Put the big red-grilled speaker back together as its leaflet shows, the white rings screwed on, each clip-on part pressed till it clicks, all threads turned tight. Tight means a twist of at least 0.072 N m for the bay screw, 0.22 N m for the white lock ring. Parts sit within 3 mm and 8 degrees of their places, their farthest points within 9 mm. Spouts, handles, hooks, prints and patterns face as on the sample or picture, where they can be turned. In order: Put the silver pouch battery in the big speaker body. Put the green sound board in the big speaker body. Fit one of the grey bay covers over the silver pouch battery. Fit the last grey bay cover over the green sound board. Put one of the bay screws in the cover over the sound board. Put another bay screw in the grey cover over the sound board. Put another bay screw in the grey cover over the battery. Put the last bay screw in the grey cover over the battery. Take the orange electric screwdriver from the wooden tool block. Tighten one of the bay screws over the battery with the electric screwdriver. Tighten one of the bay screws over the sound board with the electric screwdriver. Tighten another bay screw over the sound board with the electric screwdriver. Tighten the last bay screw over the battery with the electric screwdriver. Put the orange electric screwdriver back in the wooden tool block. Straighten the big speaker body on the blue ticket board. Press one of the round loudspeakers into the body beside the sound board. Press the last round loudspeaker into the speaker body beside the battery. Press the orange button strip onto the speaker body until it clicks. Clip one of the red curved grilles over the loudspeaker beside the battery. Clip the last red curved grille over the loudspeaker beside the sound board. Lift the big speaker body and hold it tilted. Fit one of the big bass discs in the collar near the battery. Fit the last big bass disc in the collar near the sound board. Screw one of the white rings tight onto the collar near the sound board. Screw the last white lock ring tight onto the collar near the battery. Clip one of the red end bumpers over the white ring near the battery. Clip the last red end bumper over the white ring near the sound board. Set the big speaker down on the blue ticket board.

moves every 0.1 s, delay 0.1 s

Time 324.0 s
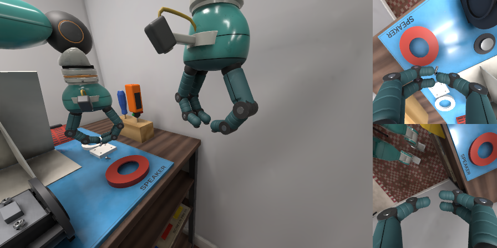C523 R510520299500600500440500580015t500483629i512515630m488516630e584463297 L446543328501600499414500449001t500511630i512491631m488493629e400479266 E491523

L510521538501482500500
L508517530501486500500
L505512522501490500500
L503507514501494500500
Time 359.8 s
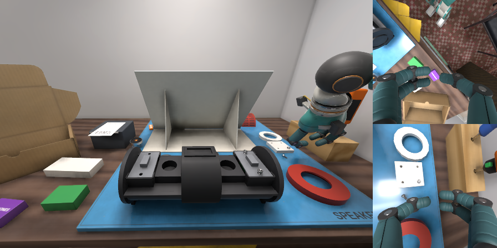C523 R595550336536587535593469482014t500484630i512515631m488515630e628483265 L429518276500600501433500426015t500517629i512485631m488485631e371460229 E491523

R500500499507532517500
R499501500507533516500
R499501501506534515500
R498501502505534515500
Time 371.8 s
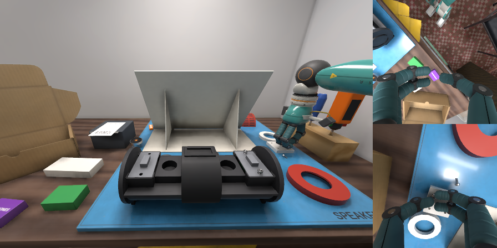C523 R590559347500600500407500464000t500490629i512508631m488506629e611501276 L429517276500600501433500426015t500517629i512485631m488485631e371460229 E491523

hold
R500495500
R500488499500499500500
R499479496500495500500
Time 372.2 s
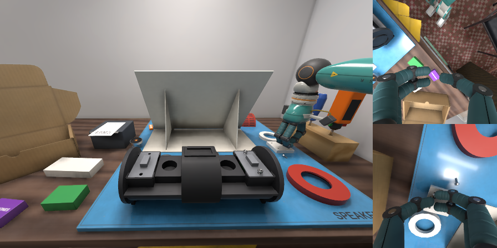C523 R590556347500600499407500463000t500490629i512508631m488505629e612500276 L429517276500600501433500426015t500517629i512485631m488485631e371460229 E491523

R496473491500489500500
R493475482500478500500
R490480472500467500500
R488482468500463501500
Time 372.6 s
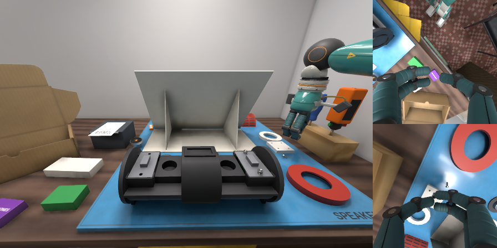C523 R587546340501600500423501436000t500490629i512508631m488505629e619495272 L429518276500600501433500426015t500517629i512485631m488485631e371460229 E491523

R487482468499462501500
R487483468499462500500
R487483468499462500500
R488483468499462501500
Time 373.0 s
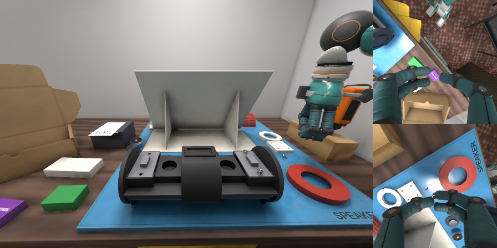C523 R581538325501600500472501404000t500490629i512508631m488505629e626490266 L429518276500600501433500426015t500517629i512485631m488485631e371460229 E491523

R488482469499462501500e513481489
R487483470499462501500e511479491
R485484471499462501500
R482487476499462501500
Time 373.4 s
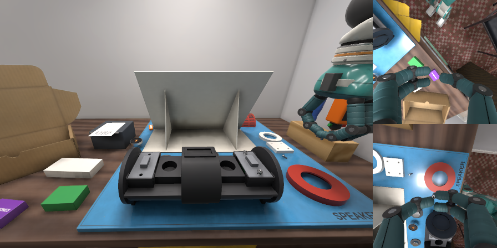C523 R576532313500600500522500403000t500490629i512508631m488505629e630484263 L429518276500600501433500426015t500517629i512485631m488485631e371460229 E491523

R478489483500463501500
R472493490500462500500e490496515
R467497496499462500500e484498522
R463498501499462501500e479501526
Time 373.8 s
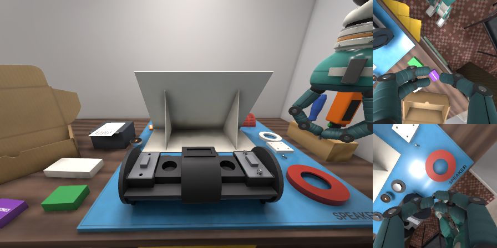C523 R563528307500600500577500436000t500490629i512508631m488505629e626482268 L429518276500600501433500426015t500517629i512485631m488485631e371460229 E491523

R462500503500462501500e476499527
R462500503500462501500e473501526
R462499504500463501500e472499525
R462500504500462501500e471495524
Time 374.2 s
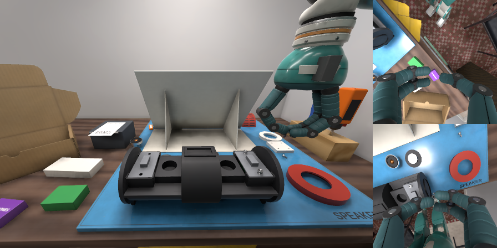C523 R546527308500600500599500489000t500490629i512508631m488505629e614481280 L429517276500600501433500426015t500517629i512485631m488485631e371460229 E491523

R462501503500462500500e470498522
R462500503500462500500
R462500503500462501500
R462500503500462501500e468494518
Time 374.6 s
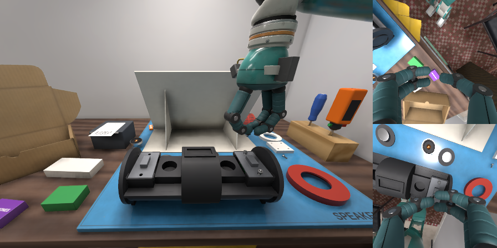C523 R529528310500600499589500546000t500490629i512508631m488505629e600482290 L429518276500600501433500426015t500517629i512485631m488485631e371460229 E491523

R462500504500462501500e468489517
R462500504500462501500e466493514
R462499503500462501500
R462499503500462501500
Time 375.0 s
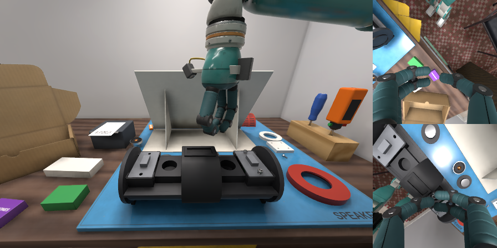C523 R514527311500600499555500584000t500490629i512508631m488505629e589479295 L429517276500600501433500426015t500517629i512485631m488485631e371460229 E491523

R461501503500462501500
R461500504500462501500
R462500503500462501500
R462500503500462501500
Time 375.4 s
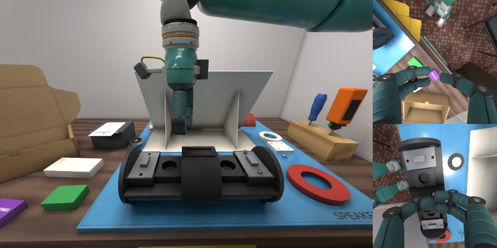C523 R495527313500600499493501600000t500490629i512508631m488505629e568477299 L429518276500600501433500426015t500517629i512485631m488485631e371460229 E491523

R464502503501463501500
R471509502501470500500
R479516502500479500500
R489517501500489501500
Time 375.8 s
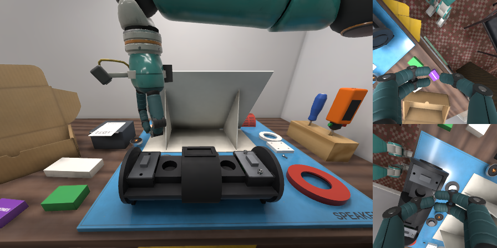C523 R482531314501600500450501586000t500490629i512508631m488505629e555477299 L429518276500600501433500426015t500517629i512485631m488485631e371460229 E491523

R497513500
R501508499
R501502500500500500500
hold
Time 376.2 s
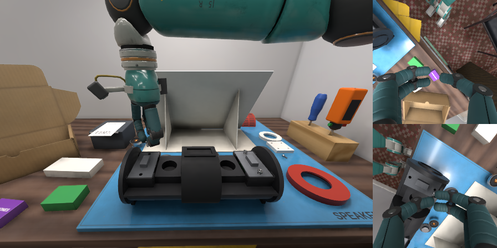C523 R481535314500600500447500585000t500490629i512508631m488505629e554479299 L429518276500600501433500426015t500517629i512485631m488485631e371460229 E491523

hold
R500505501
R500509502
R500511501
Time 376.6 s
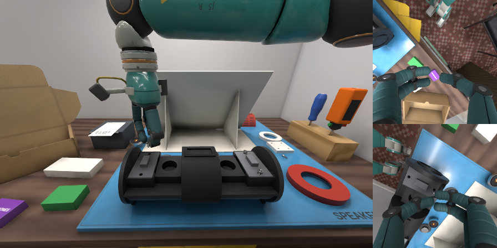C523 R481537315500600500447500585000t500490629i512508631m488505629e554480299 L429518276500600501433500426015t500517629i512485631m488485631e371460229 E491523

R499509500
R500506500
hold
hold
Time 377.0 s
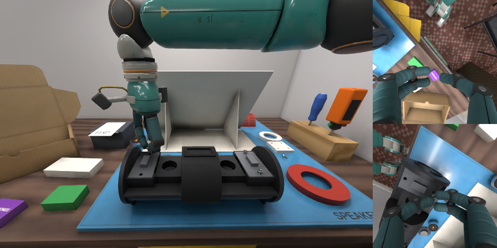C523 R481539315500600500447500585000t500490629i512508631m488505629e554482298 L429518276500600501433500426015t500517629i512485631m488485631e371460229 E491523

hold
R499501500
hold
R500502500
R501502500
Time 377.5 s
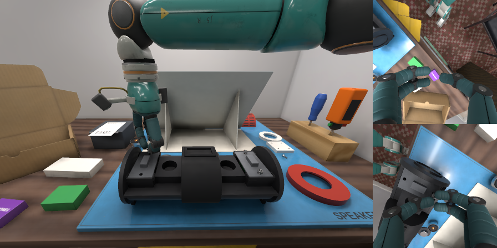C523 R481540315500600500447500585000t500490629i512508631m488505629e554482298 L429518276500600501433500426015t500517629i512485631m488485631e371460229 E491523

R501503500
R501503501
hold
hold
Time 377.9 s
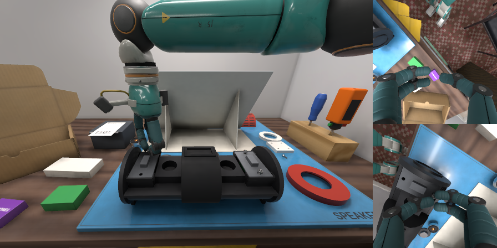C523 R481541315500600500447500585000t500490629i512508631m488505629e554482298 L429518276500600501433500426015t500517629i512485631m488485631e371460229 E491523

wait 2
R500500500
R500501500
R500502500
hold
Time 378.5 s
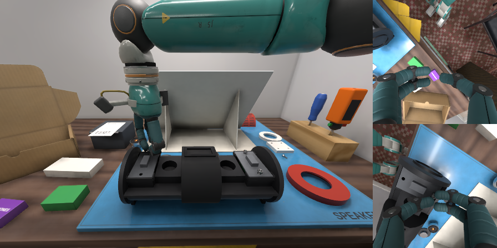C523 R481541315500600500447500585000t500490629i512508631m488505629e554482298 L429518276500600501433500426015t500517629i512485631m488485631e371460229 E491523

hold
hold
R499500500
hold
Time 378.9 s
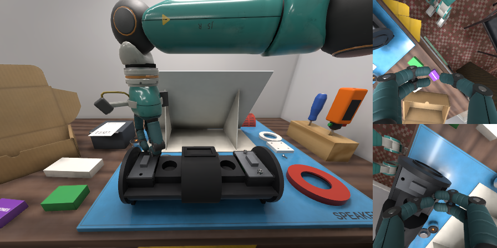C523 R481541315500600500447500585000t500490629i512508631m488505629e554483298 L429518276500600501433500426015t500517629i512485631m488485631e371460229 E491523

R500501500
R500501500
R500501500
hold
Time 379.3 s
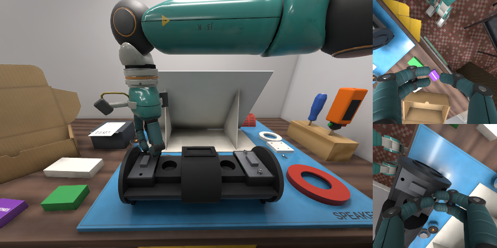C523 R481542315500600500447500585000t500490630i512508631m488505629e554483298 L429518276500600501433500426015t500517629i512485631m488485631e371460229 E491523

hold
Rt500501499i500498499
Rt500500499i500499500
Rt500498500i500502500m500502500
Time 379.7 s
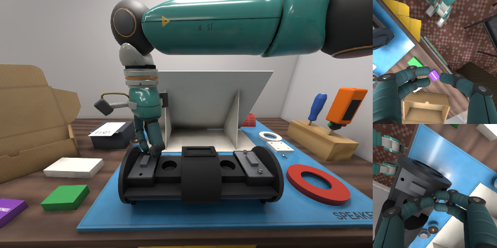C523 R481542315500600500447500585000t500490630i512508631m488505629e554483298 L429518276500600501433500426015t500517629i512485631m488485631e371460229 E491523

Rt500497500i500503500m500503500
Rt500496500i500505500m500505500
Rt500494500i500507500m500508500
Rt500496500i500505500m500507501
Rt500498500m500505501
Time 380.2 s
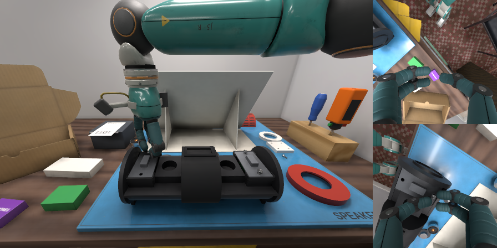C523 R481542315500600500447500585008t500485630i512512631m488510629e554483298 L429518276500600501433500426015t500517629i512485631m488485631e371460229 E491523

Rm500503501
hold
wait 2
R500498500
R500495500
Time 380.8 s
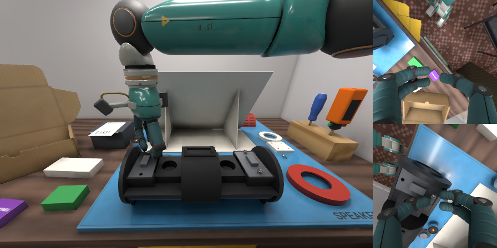C523 R481542315500600500447500585015t500483630i512515631m488515630e554483298 L429518276500600501433500426015t500517629i512485631m488485631e371460229 E491523

R500492500
R500489500
R500491500
R500496500
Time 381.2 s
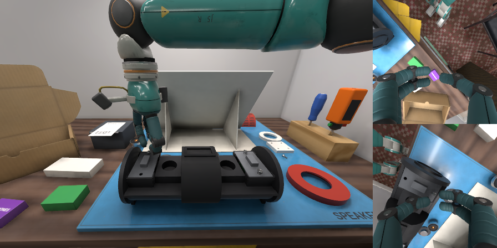C523 R481538315500600500447500585015t500483630i512515631m488515630e554480298 L429518276500600501433500426015t500517629i512485631m488485631e371460229 E491523

hold
hold
R500494500
R501488500500501500500
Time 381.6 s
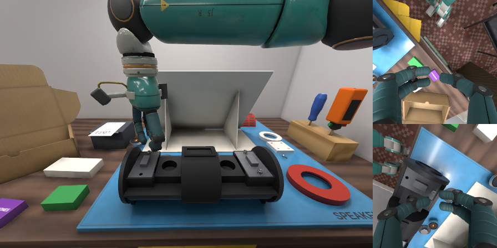C523 R481536315500600500447500585015t500483630i512515631m488515630e554480299 L429518276500600501433500426015t500517629i512485631m488485631e371460229 E491523

R505481500500507500500
R512478500500514500500
R521485500500525500500
R528495500500534499500
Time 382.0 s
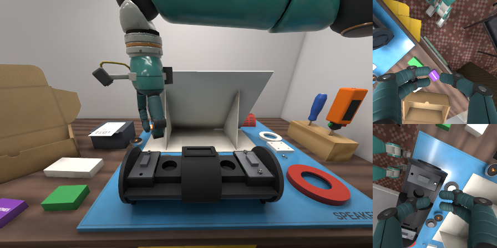C523 R487529315500600500467500594015t500483630i512515631m488515630e560476299 L429518276500600501433500426015t500517629i512485631m488485631e371460229 E491523

R531500501500538499500e529507499
R531500501500538500500
R532500500500538500500
R532500500500538499500
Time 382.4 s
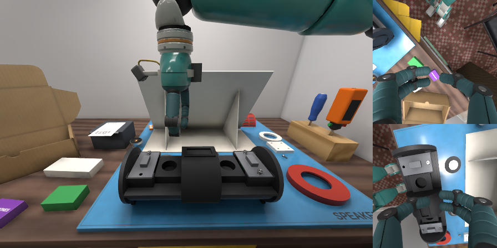C523 R500529315500600500524500597015t500483630i512515631m488515630e573479298 L429518276500600501433500426015t500517629i512485631m488485631e371460229 E491523

R531500500500539499500
R531501500500539499500
R531500500500538500500
R531500500500538500500
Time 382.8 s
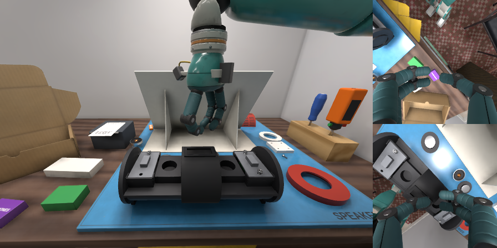C523 R514529315500600500574500567015t500483630i512515631m488515630e586479296 L429518276500600501433500426015t500517629i512485631m488485631e371460229 E491523

R531500500500538499500
R531500501500539499500
R532500500500539500500
R531500500500538500500
